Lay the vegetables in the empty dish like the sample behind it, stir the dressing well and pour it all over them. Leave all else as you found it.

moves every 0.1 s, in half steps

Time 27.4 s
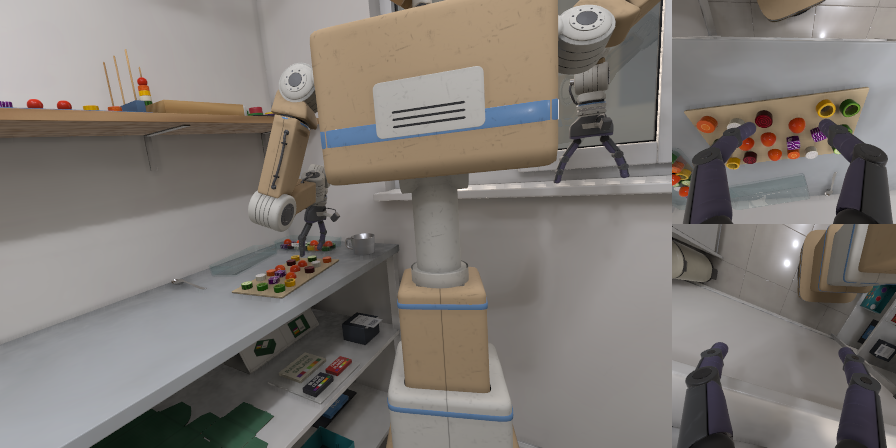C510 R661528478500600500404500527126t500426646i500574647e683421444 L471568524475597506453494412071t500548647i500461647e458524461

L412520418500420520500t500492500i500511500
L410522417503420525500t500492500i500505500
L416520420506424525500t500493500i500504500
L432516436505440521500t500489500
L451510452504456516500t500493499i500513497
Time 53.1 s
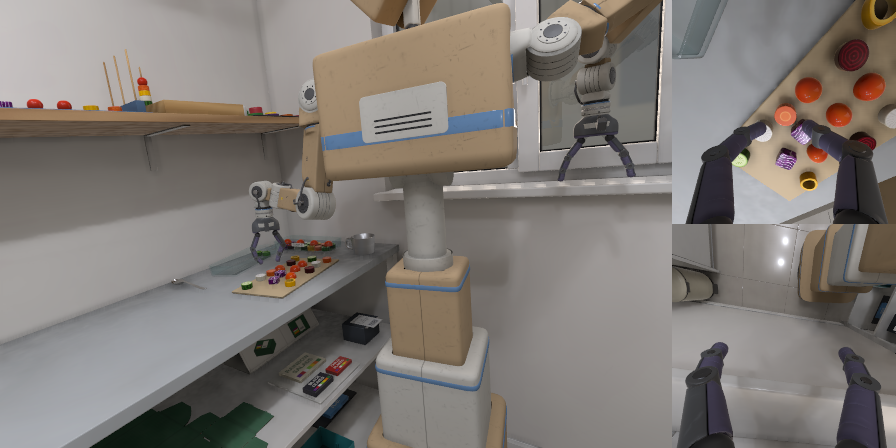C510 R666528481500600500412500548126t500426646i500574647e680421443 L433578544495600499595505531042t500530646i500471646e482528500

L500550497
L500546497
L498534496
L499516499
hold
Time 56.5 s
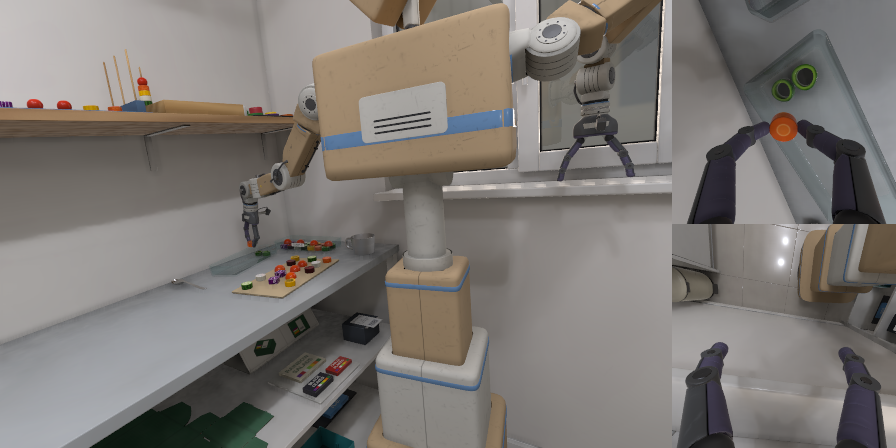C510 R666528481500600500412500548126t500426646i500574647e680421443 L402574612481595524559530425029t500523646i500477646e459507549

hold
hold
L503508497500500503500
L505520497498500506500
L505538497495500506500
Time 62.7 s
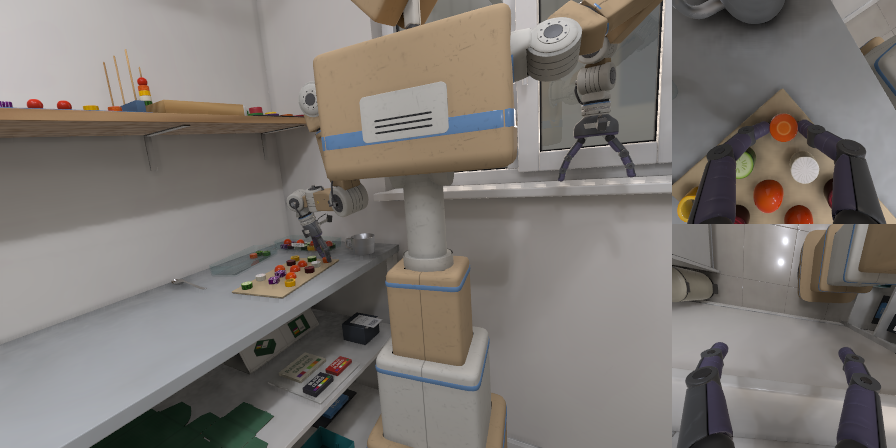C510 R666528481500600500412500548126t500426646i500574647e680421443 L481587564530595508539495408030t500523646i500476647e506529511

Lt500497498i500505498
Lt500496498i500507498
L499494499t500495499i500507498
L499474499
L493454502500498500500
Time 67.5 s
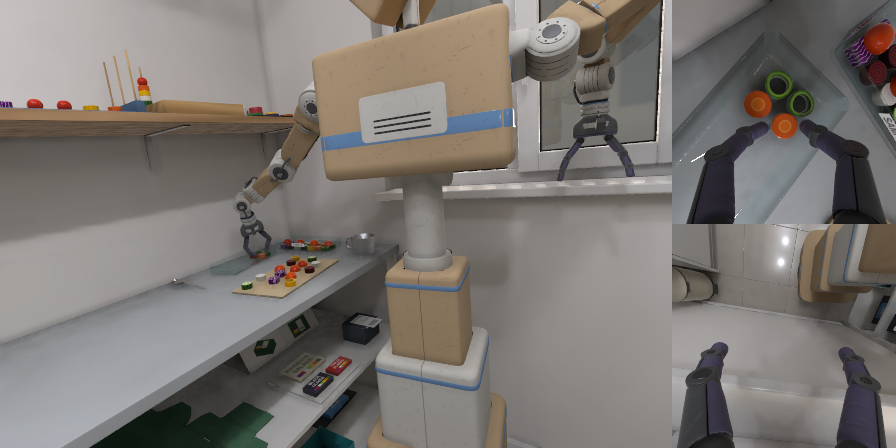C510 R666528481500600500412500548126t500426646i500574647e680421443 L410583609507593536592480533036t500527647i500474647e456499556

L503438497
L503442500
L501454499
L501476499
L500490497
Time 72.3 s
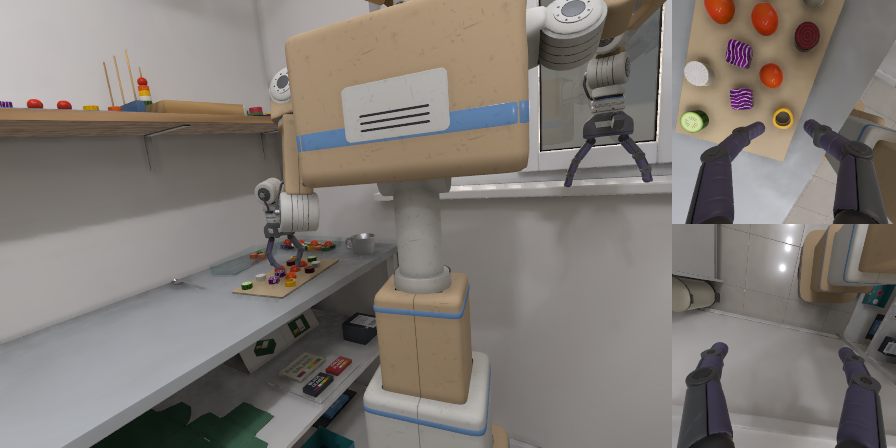C510 R654528455500600500410500543126t500426646i500574647e670421418 L454574512506599515599495488045t500531647i500470647e475526450

hold
hold
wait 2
L496500501
hold
hold
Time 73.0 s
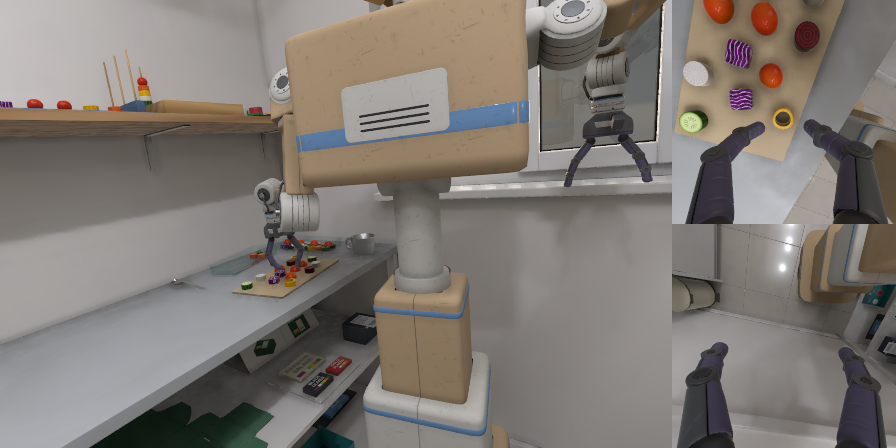C510 R654528455500600500410500543126t500426646i500574647e670421418 L454574513507599515599495488045t500531647i500470647e475526450

hold
Le492500500
Le479498499
Le469496500
L497506497
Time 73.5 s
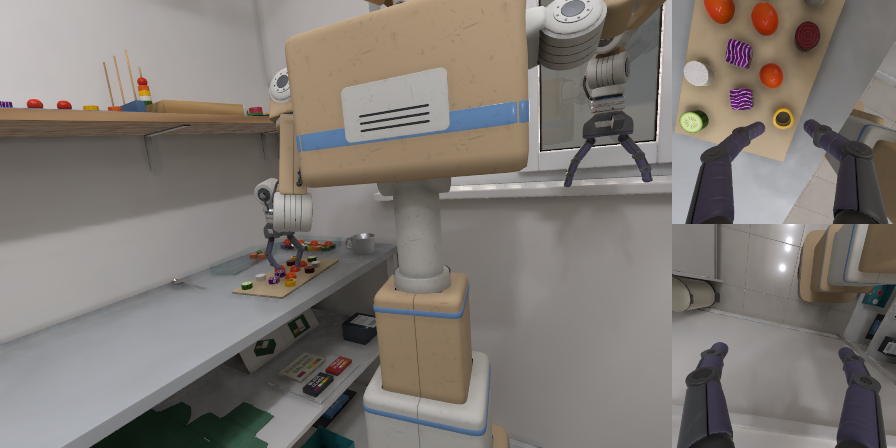C510 R654528455500600500410500543126t500426646i500574647e670421418 L454574513506599515599495488045t500531647i500470647e472525450

L497518497e507504510
L497534497
L496548496
L496550496
L500540497
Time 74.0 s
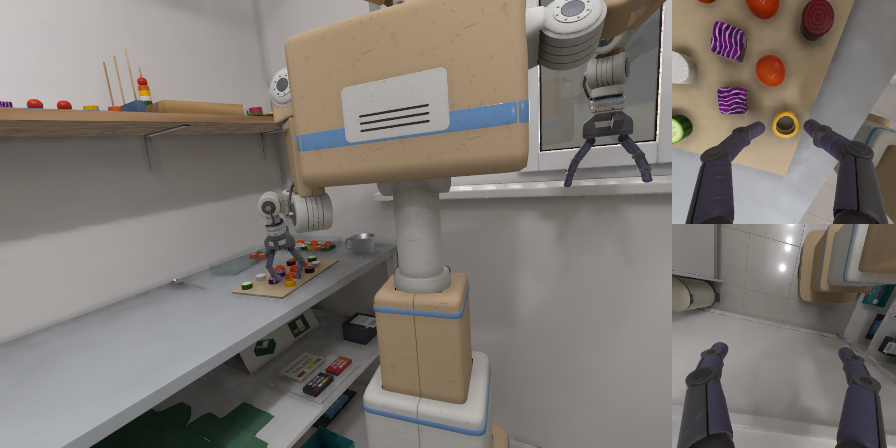C510 R654528455500600500410500543126t500426646i500574647e670421418 L453584512507599515599495488045t500531647i500470647e482528457

L500524497
hold
hold
Lt500498500i500502500
Lt500494500i500505500
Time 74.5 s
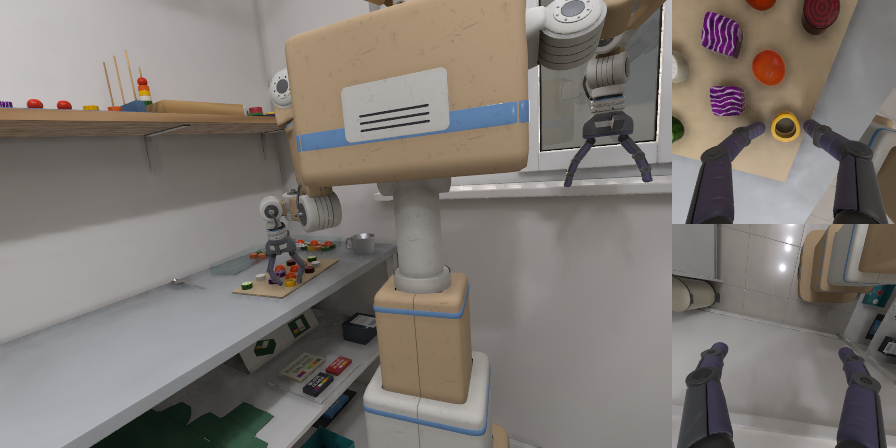C510 R654528455500600500410500543126t500426646i500574647e670421417 L453587512507599515599495488043t500530647i500471647e486528461

Li500505500
Lt500494500i500505500
Lt500494500i500505500
Lt500494500i500505500
Lt500497499i500504499
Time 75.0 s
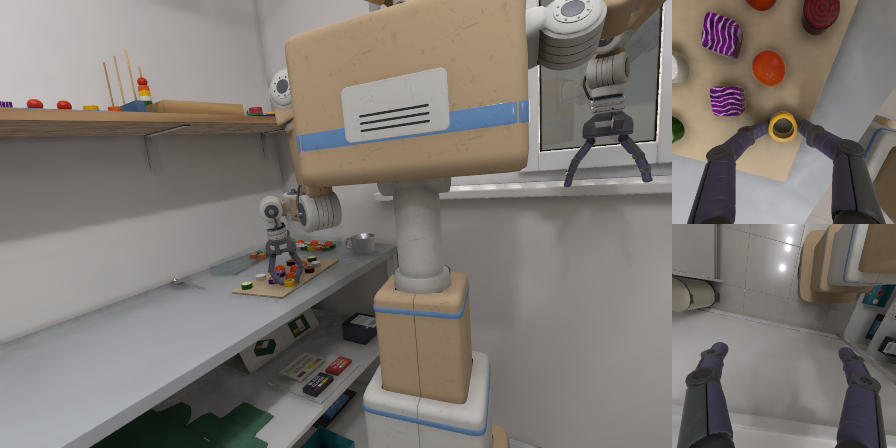C510 R654528455500600500410500543126t500426646i500574647e670421418 L453587512507599515599495488031t500523647i500475647e486528460

Lt500496498i500508498
Lt500496498i500508497
L499490499t500494498i500509497
L499476499i500508498e477496472
L497456500e457492455
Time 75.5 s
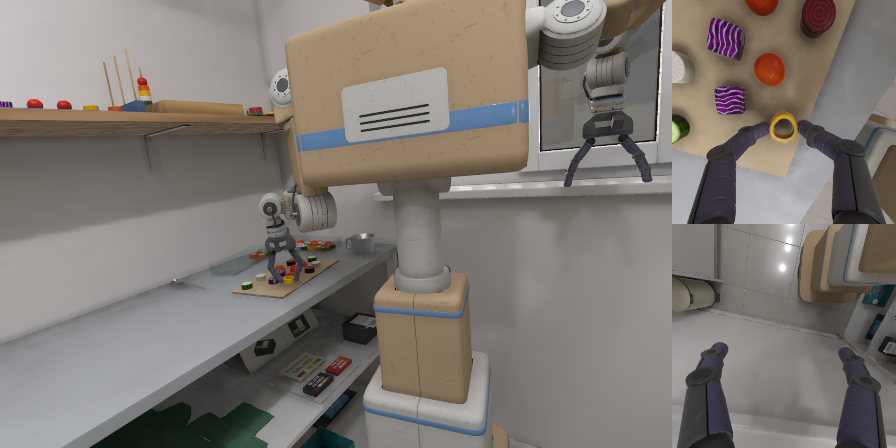C510 R654528455500600500410500543126t500426646i500574647e670421418 L453584512506599515599495489029t500523646i500477646e484528458

L497440500e436488448
L497438497e430486457
L500448497
L501468499
hold
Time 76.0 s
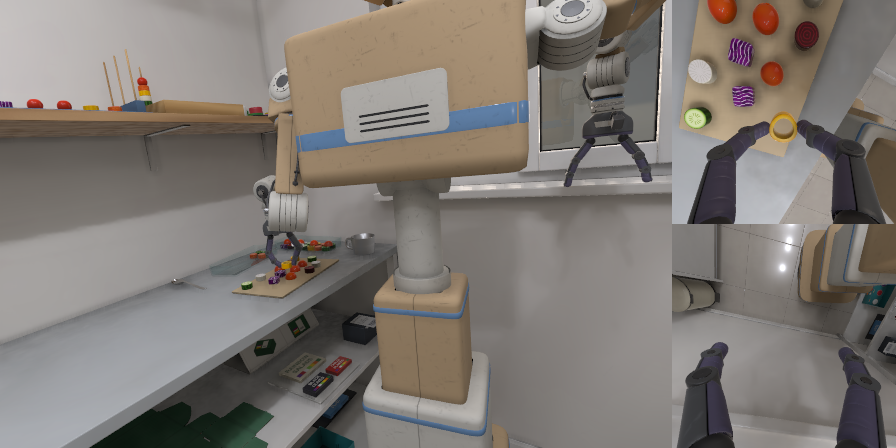C510 R654528455500600500410500543126t500426646i500574647e670421418 L453572512506599515599495488029t500522646i500477647e470525448

hold
hold
hold
B500503494
B501512479
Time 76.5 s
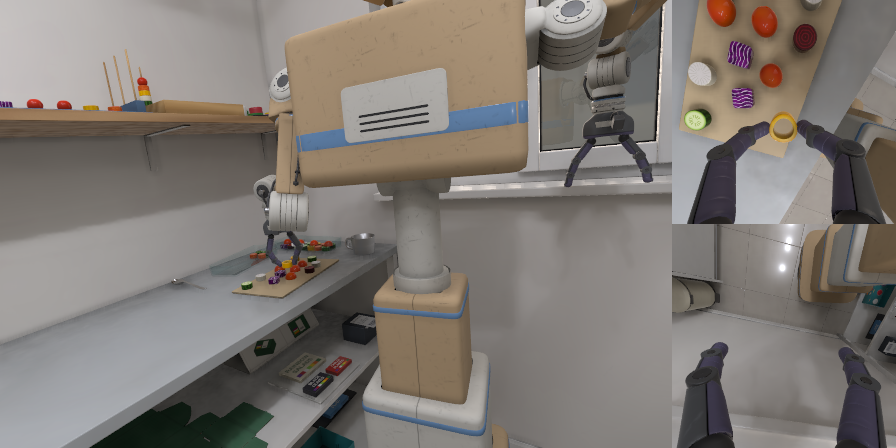C510 R654528454500600500410500544126t500426646i500574647e669421417 L454572513507599515599495487029t500522646i500477647e470525448

B502522460
B503528448
B503529447
B502524457
B501514474
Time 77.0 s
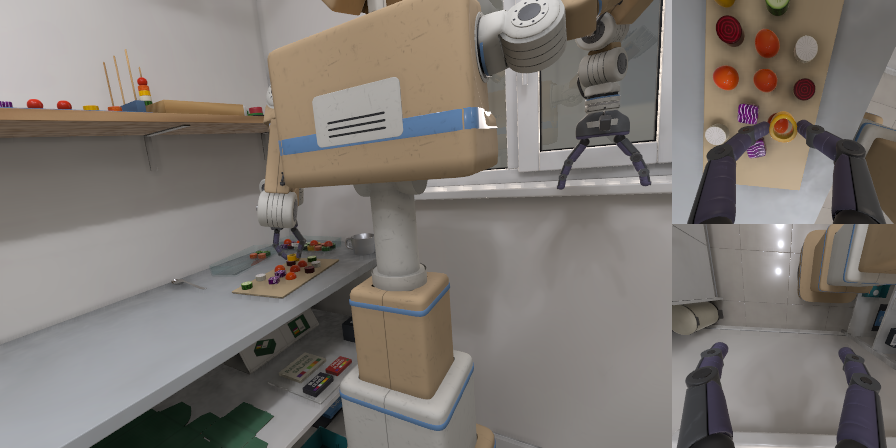C510 R642527443500600500418500558126t500426646i500574647e654421404 L455572534509599513596495471029t500522646i500477647e462525467

hold
L505494493
hold
hold
hold
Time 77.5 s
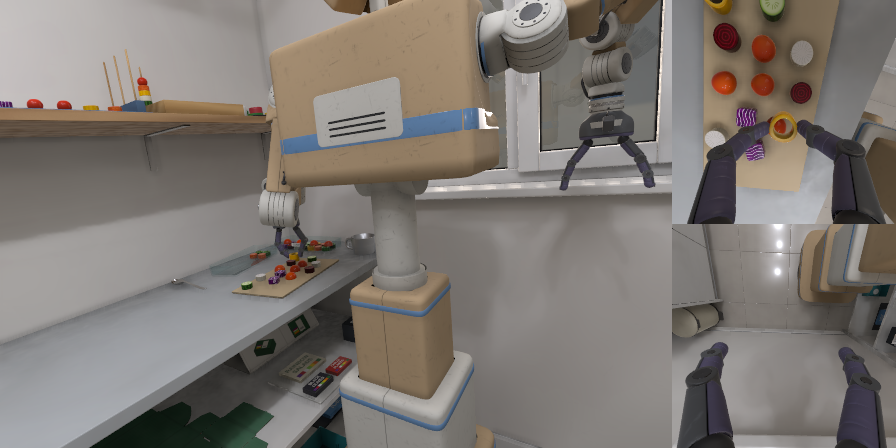C510 R643528442500600500419500558126t500426646i500574647e652421402 L456572534509599514596495471029t500522646i500477647e461525468

hold
hold
hold
L485498519501494498500
L466500542501488498500
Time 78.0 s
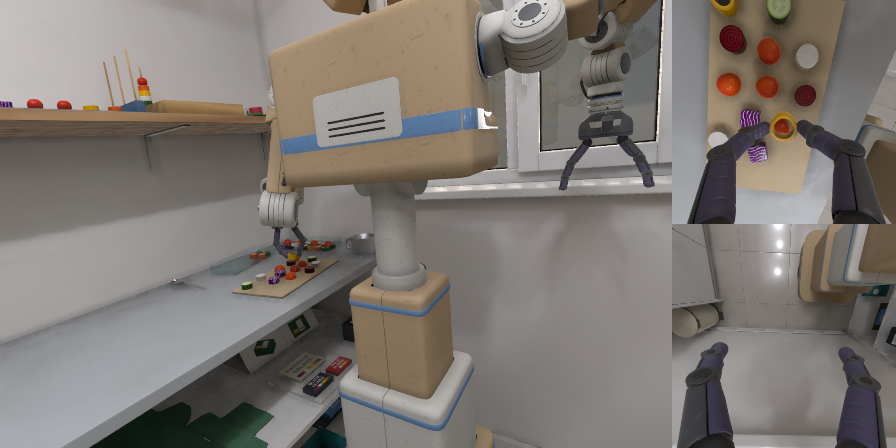C510 R643528442500600500419500558126t500426646i500574647e652421403 L454572536509599514596495474029t500522646i500477647e461525470

L443502573501478498500
L426504594502472497500e500518607
L419502604503470495500e504512622
L419502604502470497500
L418502606504468498500
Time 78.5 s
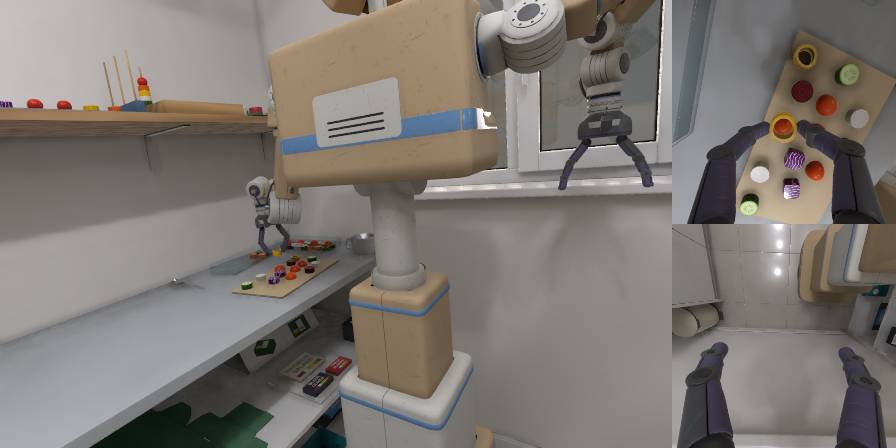C510 R643528442500600500419500558126t500426646i500574647e652421402 L436573562509598518600491498029t500522646i500477647e460528497

L415502607504466498500
L416500605504466498500
L416500605504468498500
L416502605504468498500
L422502599504470498500
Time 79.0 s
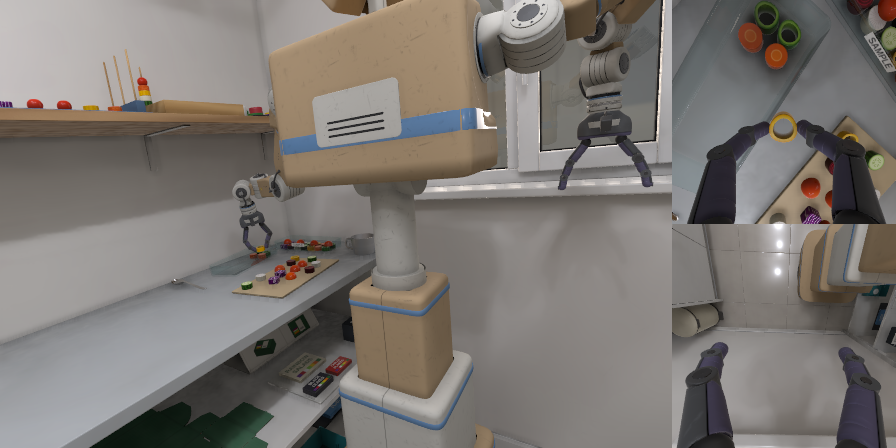C510 R643528442500600500419500558126t500426646i500574647e652421402 L415575589508597523595486526029t500522646i500477647e459514534

L437498581504476498500
L457496555504482501500
L475496529
L489496512
L494496501501498503500
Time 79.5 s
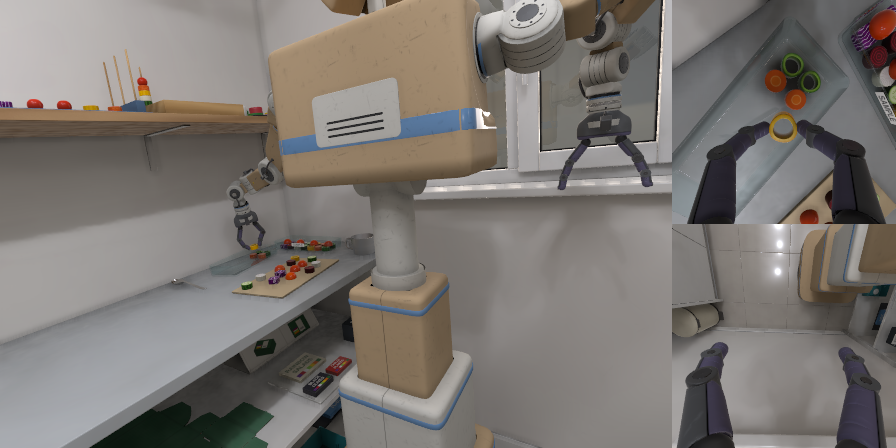C510 R643528442500600500419500558126t500426646i500574647e652421402 L407575600507597525592484536029t500522646i500477647e450500545

L498496499
hold
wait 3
L501494496
L503494495
hold
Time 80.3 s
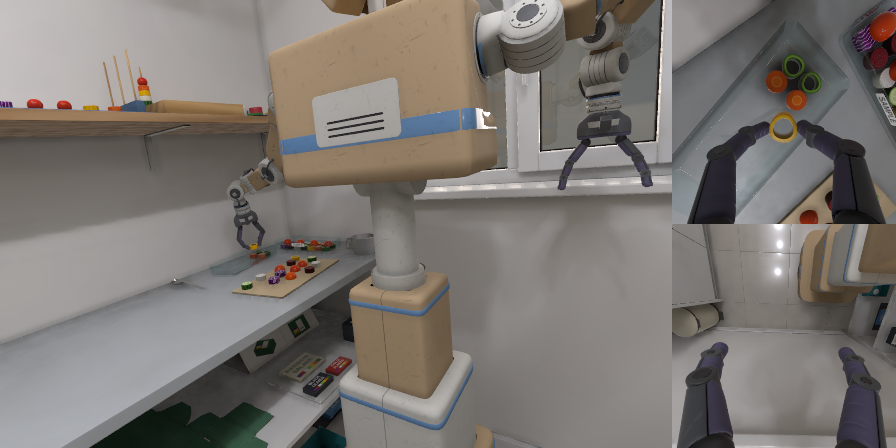C510 R643528442500600500419500558126t500426646i500574647e652421402 L407574600506597525592485536029t500522646i500477647e450500545

hold
hold
L499508497
L499522497
L499538497
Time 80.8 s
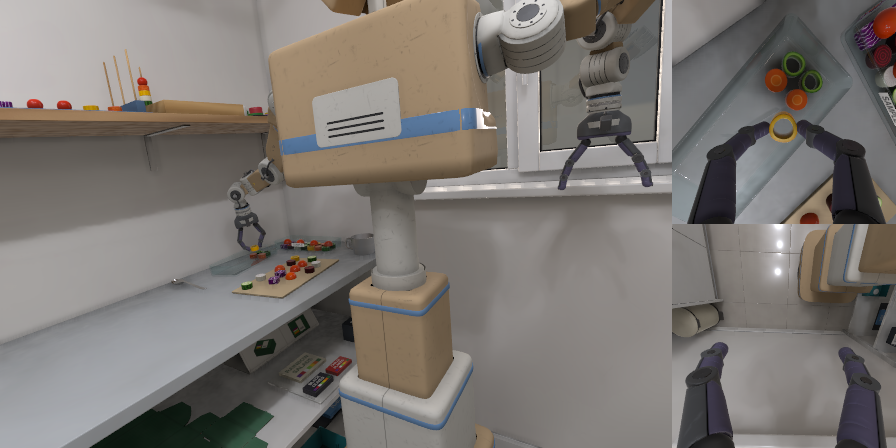C510 R643528442500600500419500558126t500426646i500574647e652421402 L407577600506597525592485536029t500522646i500477647e450500545

L499548497
L499546497
L498528499
L501512498
hold
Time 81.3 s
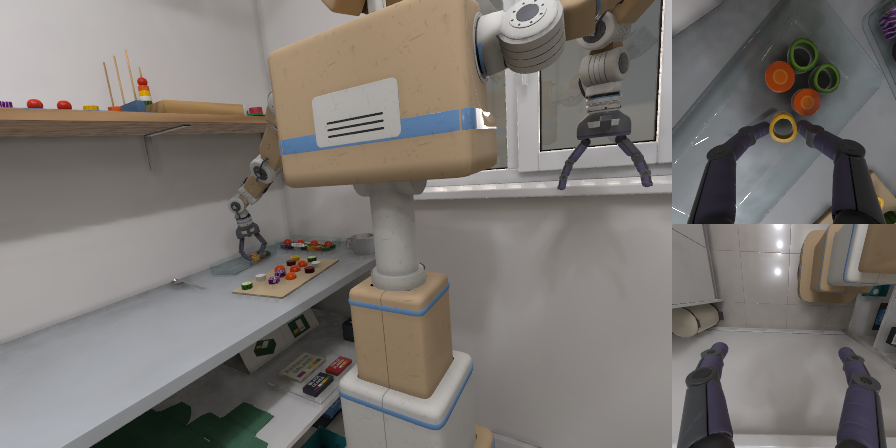C510 R643528442500600500419500558126t500426646i500574647e652421402 L407587600506597525592485536029t500522646i500477647e444498544

hold
hold
Lt500498500i500504499
Lt500499500i500501500
Lt500502500i500498500
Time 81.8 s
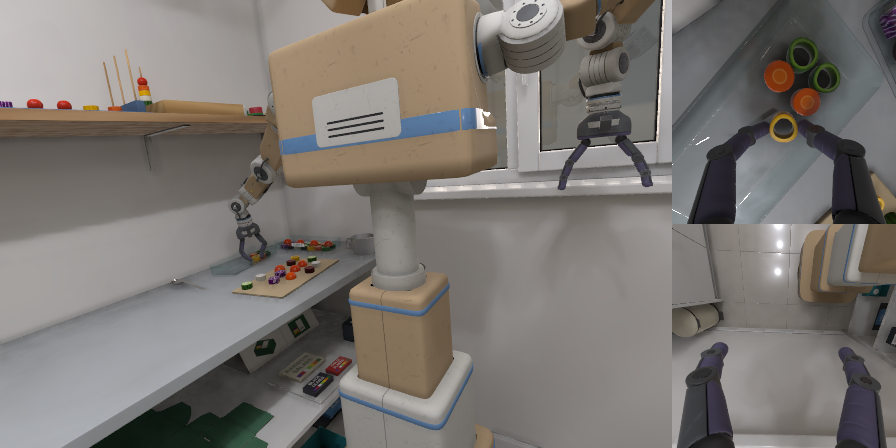C510 R643528442500600500419500558126t500426646i500574647e652421402 L407587600506597525592485536030t500523646i500476647e444498544

Lt500504500i500496500
hold
hold
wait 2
L499494497
L499490497
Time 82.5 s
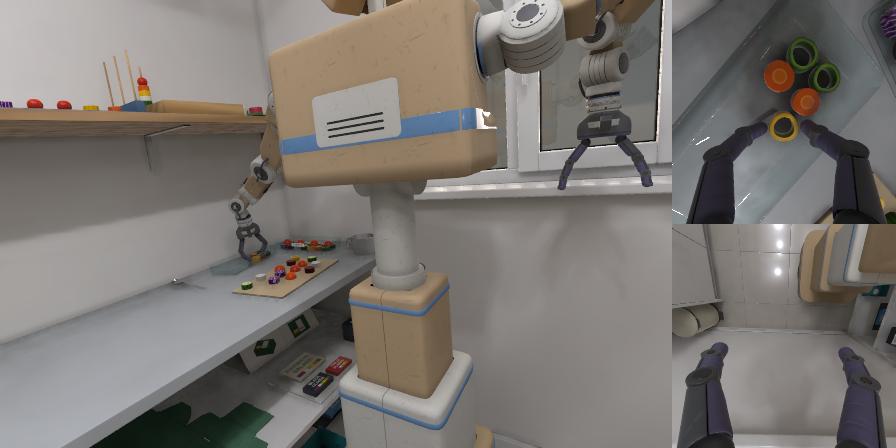C510 R643528442500600500419500558126t500426646i500574647e652421402 L407587600506597525592485536038t500527646i500473647e444498544

L499476497
L501454496
L518438488501504503500
L550434473502510504500
L588450461504516505500e591568470
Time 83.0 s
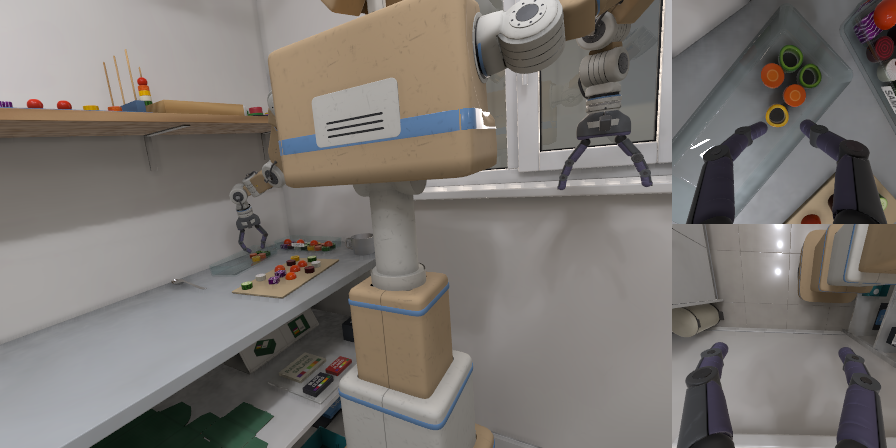C510 R643528442500600500419500558126t500426646i500574647e652421402 L410576598505597526593486533038t500527646i500473647e455504544

L617474449506522509500e591582438
L632494445505524511500e581590400
L637504441505526511500e562586370
L621504444505522506500e543562381
L598506453505518503500e533542406
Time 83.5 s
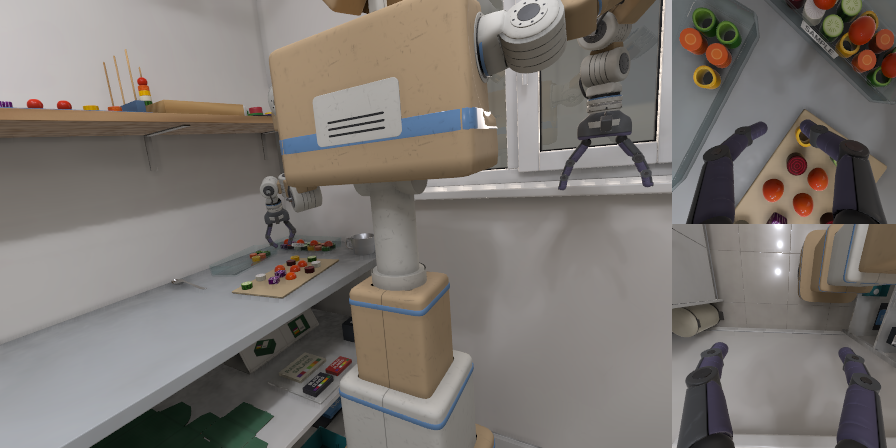C510 R643528442500600500419500558126t500426646i500574647e652421402 L442573585501595530599494514038t500527646i500473647e474525519

L558502472503512502500e518518445
L529502486e510508475
Le503500492
L499500497
hold
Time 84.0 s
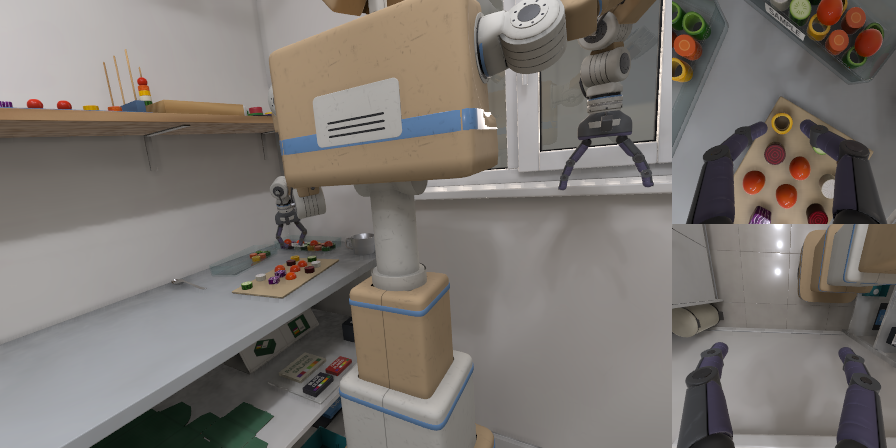C510 R643528442500600500419500558126t500426646i500574647e652421402 L450574581502595532600495509038t500527646i500473647e476527511

hold
hold
hold
hold
L497500501
hold
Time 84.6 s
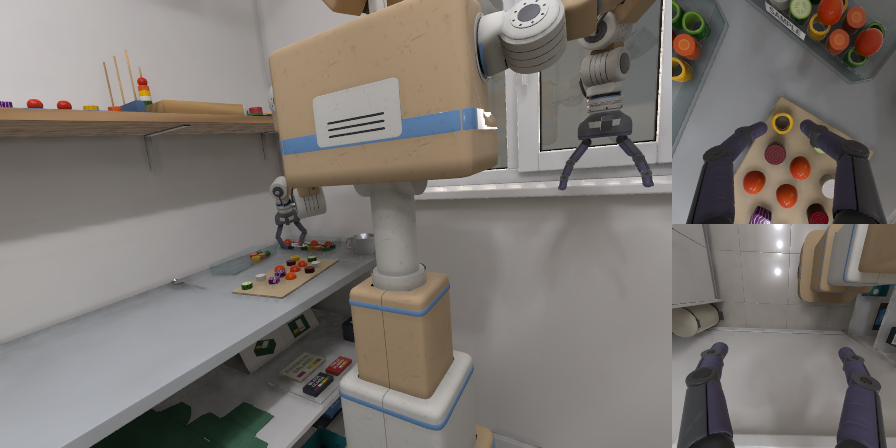C510 R643528442500600500419500558126t500426646i500574647e652421402 L450574581502595532599495509038t500527646i500473647e477527511

hold
hold
L497508501t500504500i500497500
L497522498
L497540498
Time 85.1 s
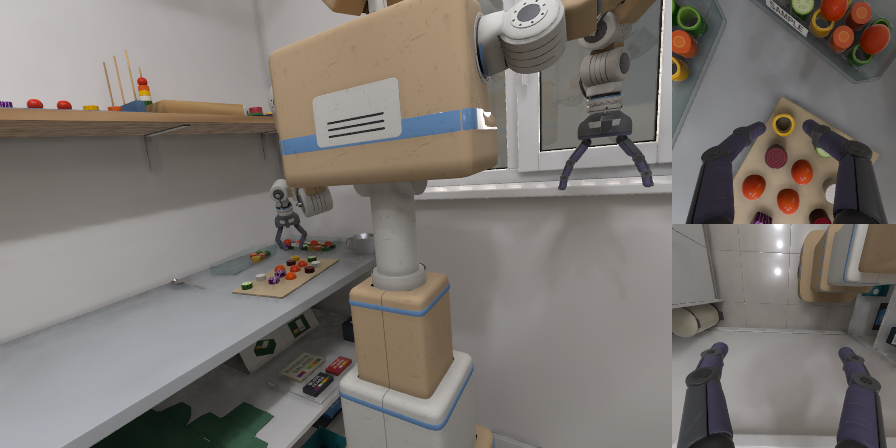C510 R643528442500600500419500558126t500426646i500574647e652421402 L449578581502595531599495509043t500530647i500470647e481527513

L498550496
L499546497
L501534496
L499516497
hold
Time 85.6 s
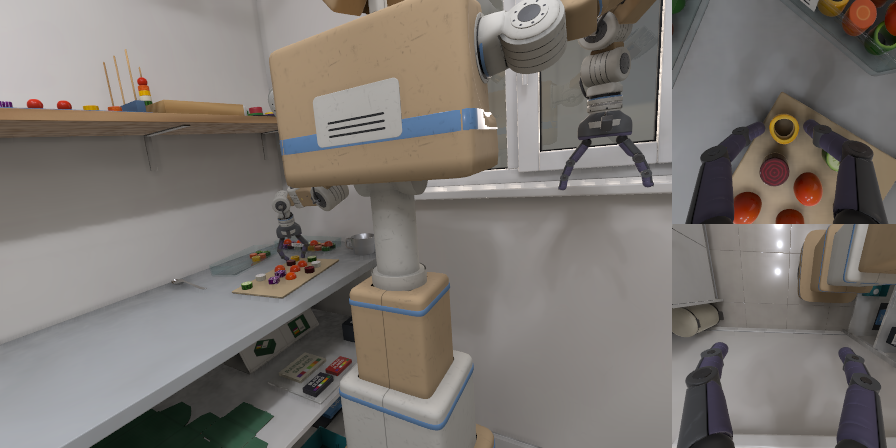C510 R643528442500600500419500558126t500426646i500574647e652421402 L449587581502595531599495509044t500531647i500470647e492523518

hold
hold
Lt500494500i500505500
hold
Lt500494500i500505500
Lt500494500i500505500
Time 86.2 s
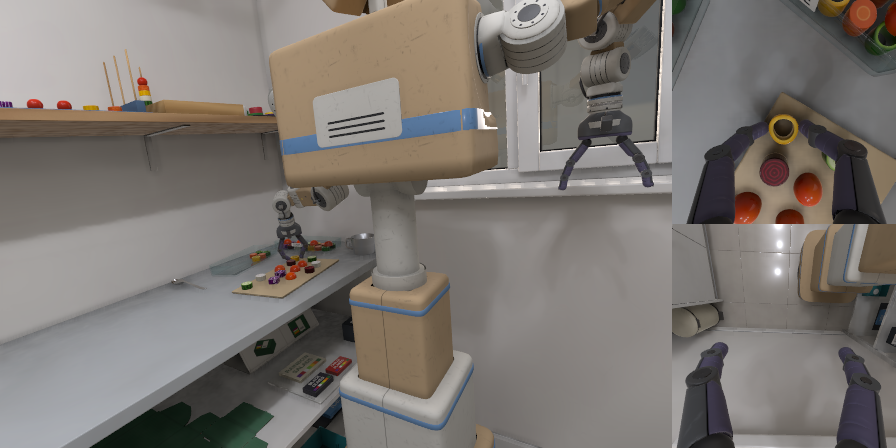C510 R643528442500600500419500558126t500426646i500574647e652421402 L449587581502595532599495509033t500524647i500475647e492523518

Lt500494500i500505500
Lt500498499i500503499
Lt500496498i500508498
hold
L497486498t500494498i500508498
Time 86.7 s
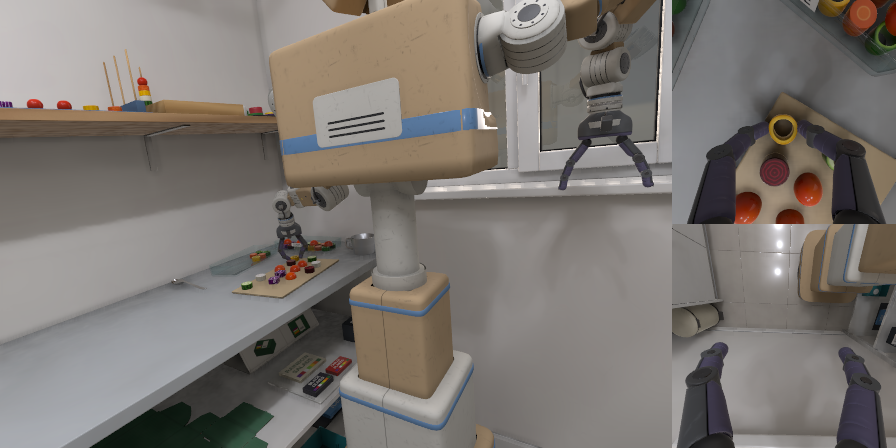C510 R643528442500600500419500558126t500426646i500574647e652421402 L449586581502595531599495509030t500523646i500476647e492523518

L496462499
L482446505500498500500
L457440517499492497500t500495499
L424452533499484497500
L396476545501478496500
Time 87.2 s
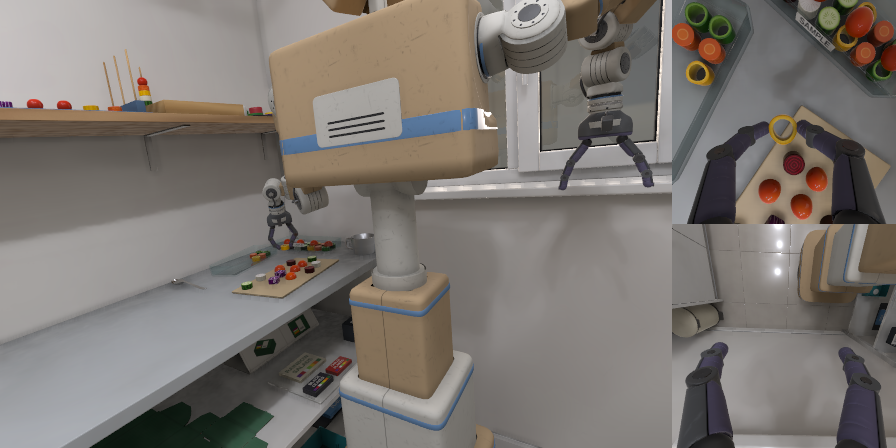C510 R643528442500600500419500558126t500426646i500574647e652421402 L438575586500595531599495516029t500522646i500476647e477525519

L382492552501476496500
L377498552501474496500
L378500550501474498500
L377498552503474499500
L391496546503478499500
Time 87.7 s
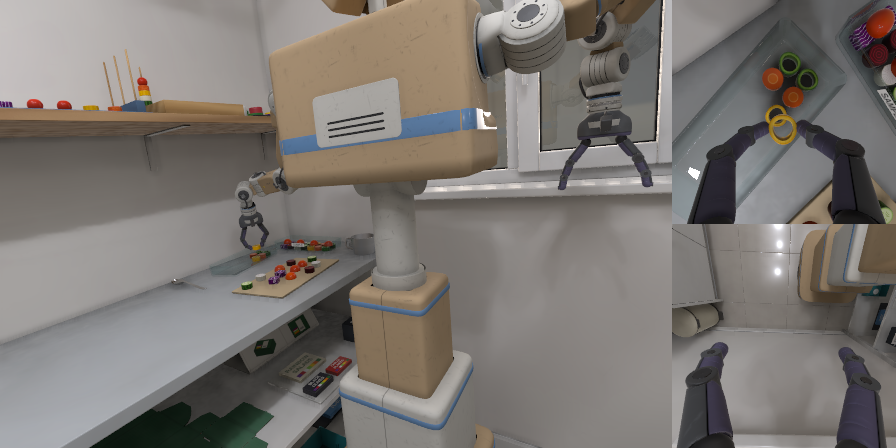C510 R643528442500600500419500558126t500426646i500574647e652421402 L407575600496595531592491538029t500522646i500476647e461509542

L419496534503484499500
L449496521503488499500
L480496508
L496496502
hold
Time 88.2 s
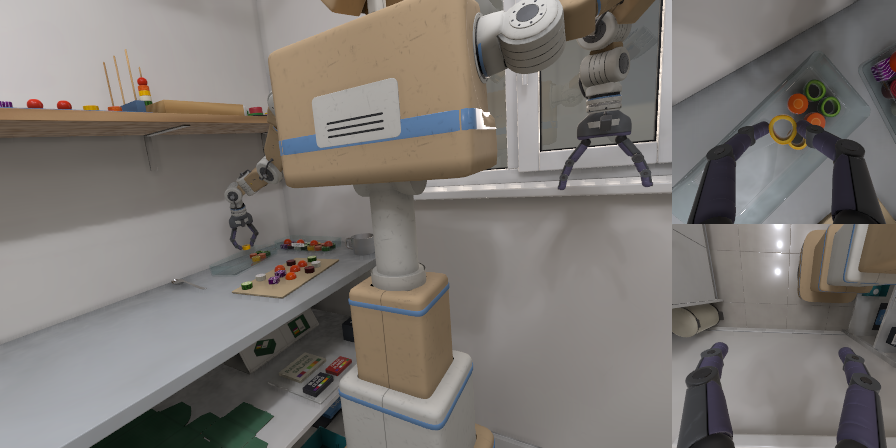C510 R643528442500600500419500558126t500426646i500574647e652421402 L398575604495595532589490544029t500522646i500476647e449499546

hold
L499496497
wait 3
L502494497
hold
hold
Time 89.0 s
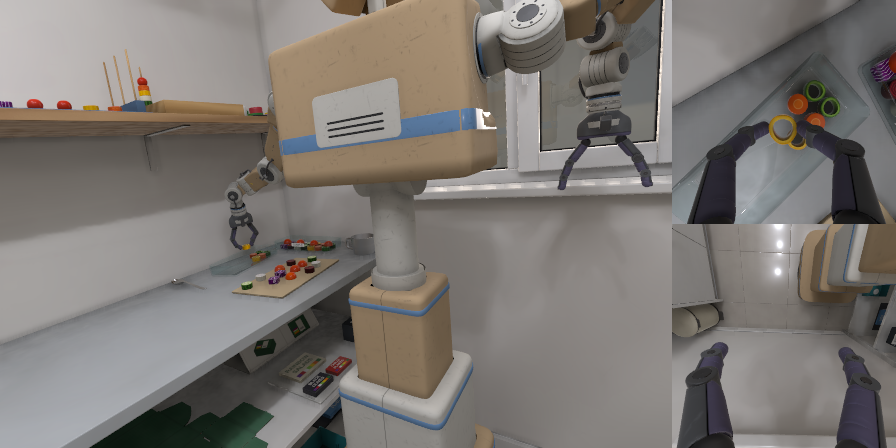C510 R643528442500600500419500558126t500426646i500574647e652421402 L398575604495595532589490544029t500522646i500476647e449499546

hold
L502508497
L501522498
L501540498
L498548499
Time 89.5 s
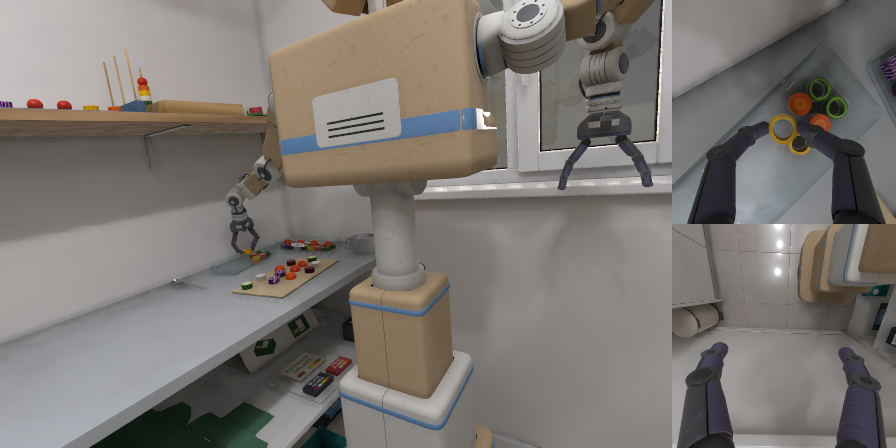C510 R643528442500600500419500558126t500426646i500574647e652421402 L398581604495595532589490544029t500522646i500476647e446498545

L499544502
L500528500
L503512495
L503502495
hold
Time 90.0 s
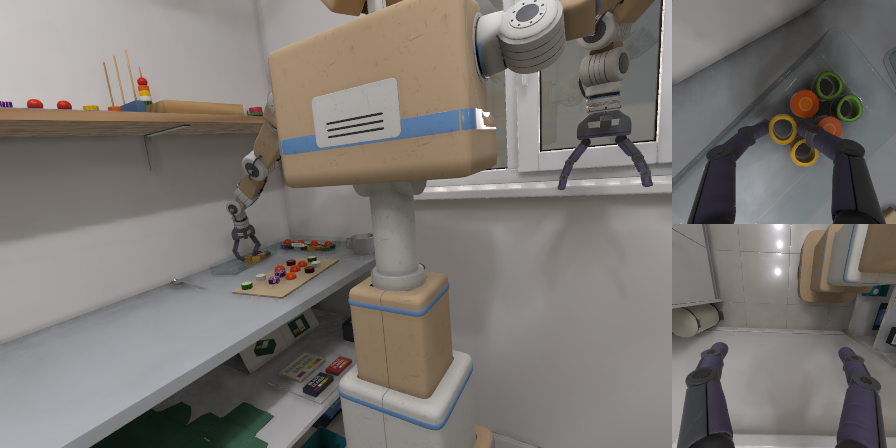C510 R643528442500600500419500558126t500426646i500574647e652421402 L398587604495595532589490544029t500522646i500476647e438495542

hold
Lt500497499i500506498
Lt500499500i500502500
Lt500501500i500499500
Lt500503500i500497500
Lt500504500i500496500
hold
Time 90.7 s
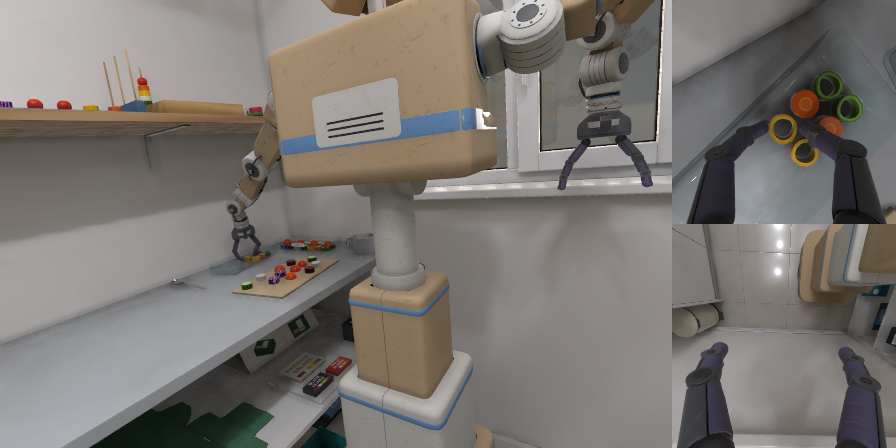C510 R643528442500600500419500558126t500426646i500574647e652421402 L398587604495595532589490544035t500525646i500474647e438495542

Lt500502500i500499500
hold
hold
L499492497e513510499
L499486497e525520503
L499464497e543526508
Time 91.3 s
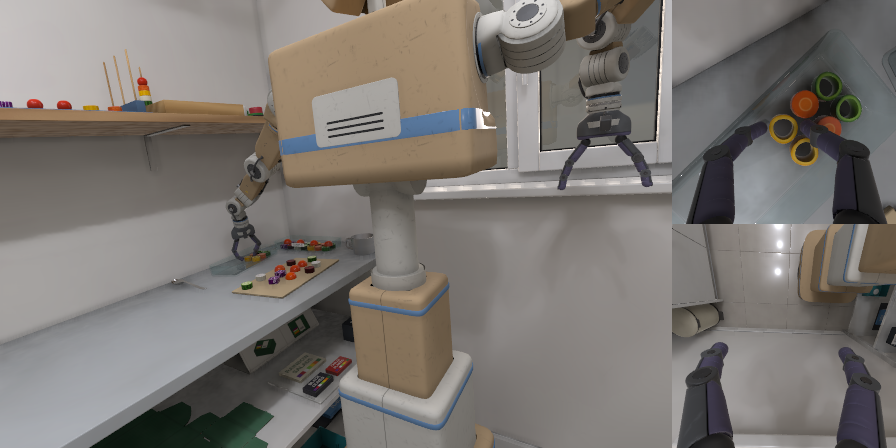C510 R643528442500600500419500558126t500426646i500574647e652421402 L398586604495595532589490544038t500527646i500472647e440497542

L501444491
L508432464497504501500
L516436434496508499500
L525458403496512499500
L530484378493514500500
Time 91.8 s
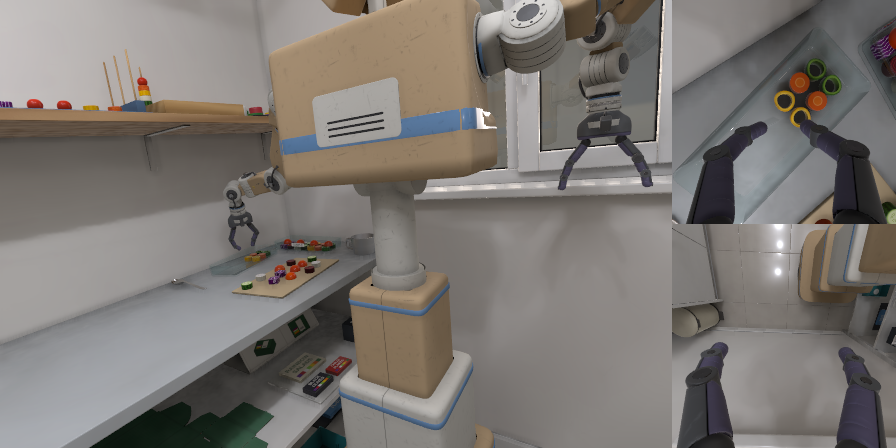C510 R643528442500600500419500558126t500426646i500574647e652421402 L401573593496595531591491540038t500527646i500472647e456510538

L533498360491516499500
L532502357491518499500
L532502357491518499500
L532504357488518499500
L531504359488518499500
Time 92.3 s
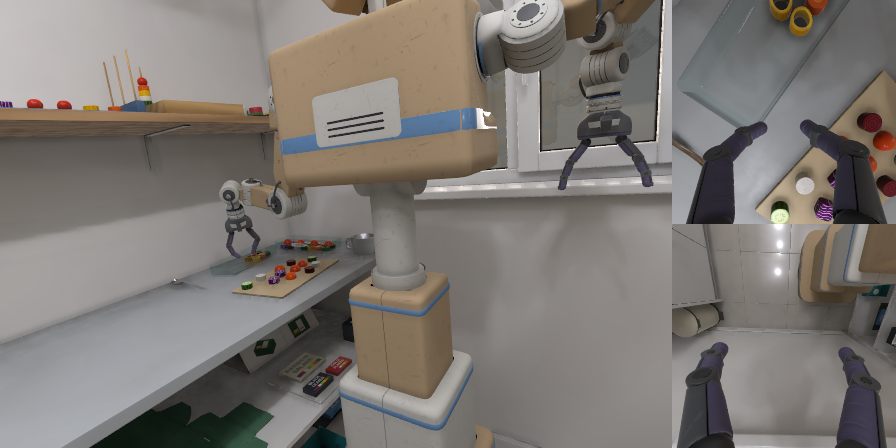C510 R643528442500600500419500558126t500426646i500574647e652421402 L410573557500597525596494526038t500527646i500472647e461527508

L530502358491518499500
L529502355491518499500
L528502359489516498500
L523504385491514499500
L516502416493510500500
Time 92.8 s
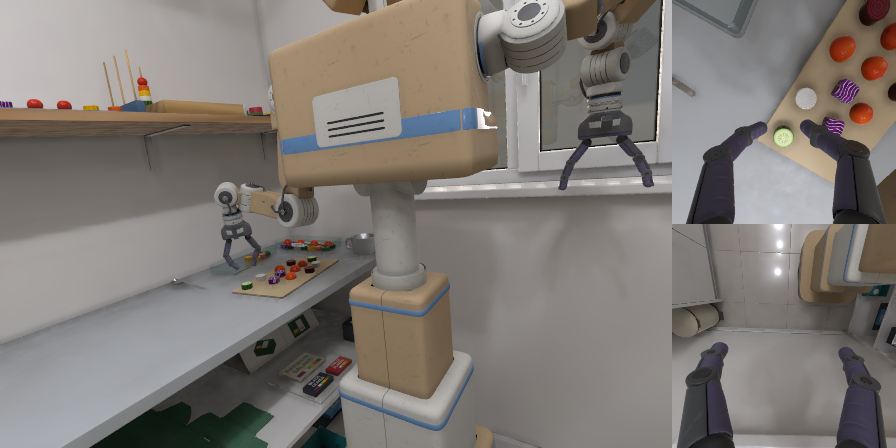C510 R643528442500600500419500558126t500426646i500574647e652421403 L418573523503598519599495512038t500527646i500472647e471530485

L507502451
L501502477497502498500
hold
hold
L497498498
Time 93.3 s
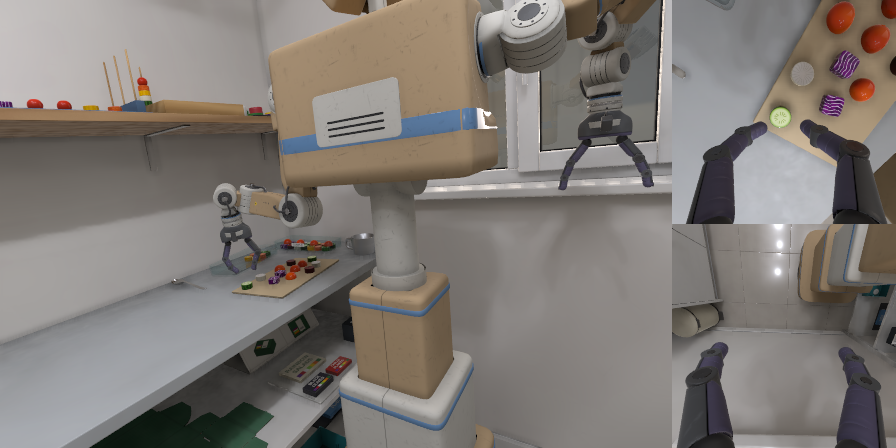C510 R643528442500600500419500558126t500426646i500574647e652421403 L419574517504599516599495510038t500527646i500472647e473529482

hold
L497500498t500504500i500497500
L497510498
L495522497
L494538498
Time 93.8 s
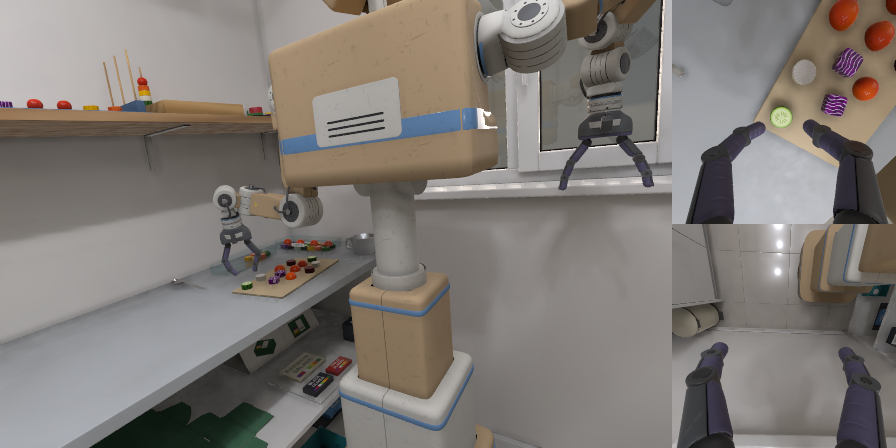C510 R643528442500600500419500558126t500426646i500574647e652421403 L419576516504599516599494510044t500531646i500470647e473529483

L494552498
L494548498
L497534498
L499518497
hold
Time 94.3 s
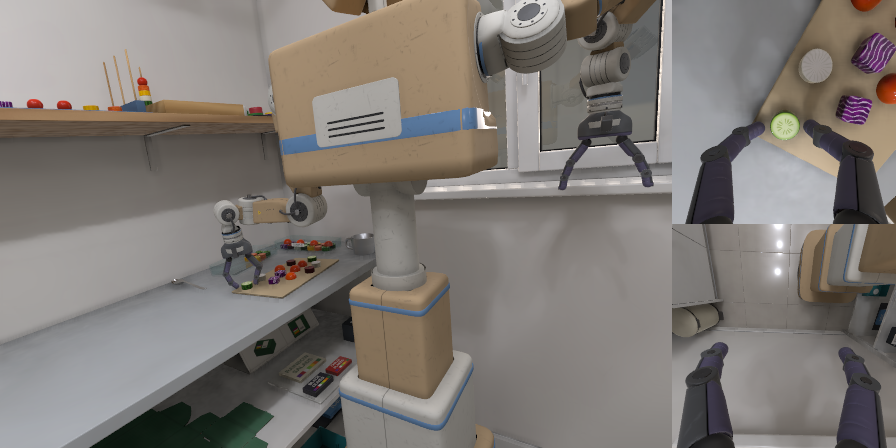C510 R643528442500600500419500558126t500426646i500574647e652421403 L418586516504599517599494509045t500531646i500470647e476530493

L498500499499500502500
L498498499
Lt500495500i500505500
Lt500494500i500506500
Lt500494500
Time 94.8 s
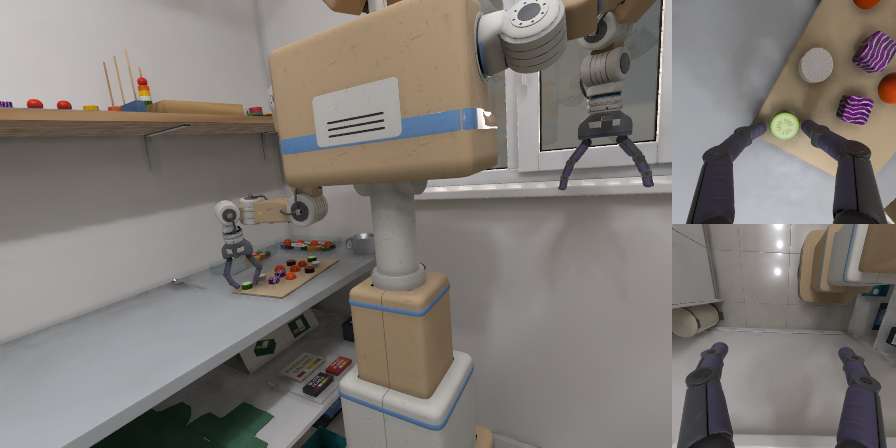C510 R643528442500600500419500558126t500426646i500574647e652421403 L418586516503599516599495509037t500527646i500473647e477530492

Lt500494500i500506500
Lt500494500i500506500
Lt500498499i500503499
Lt500495498i500508497
hold
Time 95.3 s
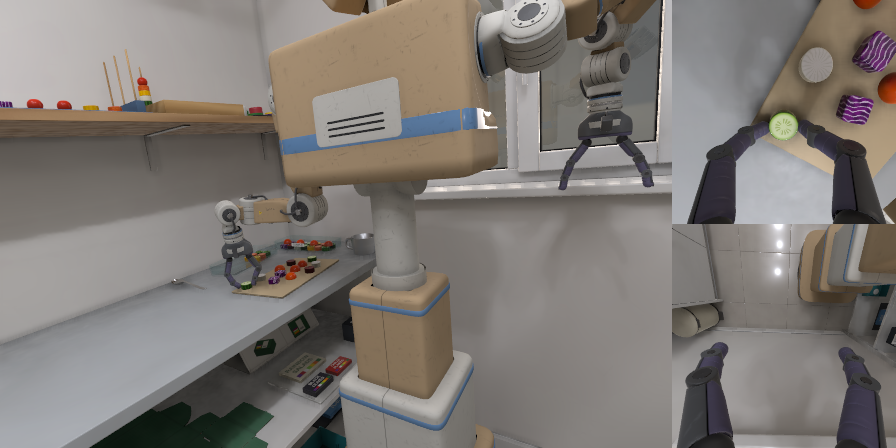C510 R643528442500600500419500558126t500426646i500574647e652421403 L418586516503599516599495509030t500523646i500476647e477530492

L498496499t500494499i500508498
L497474501
L496450502
L492440533501498498500
L486444570502494497500
